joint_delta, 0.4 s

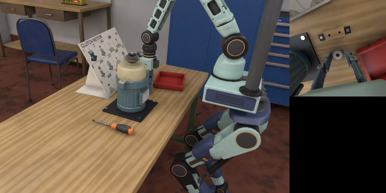R joints -16 31 -14 125 17 25 -10, 415 26 25, 0 0 -100, -1 -100 0, 49. Torso joints 264. Base. Camera -41 1136 606, 35 -82 -46, -91 -41 4

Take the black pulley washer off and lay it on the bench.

R497494497501497506503502 B500500500
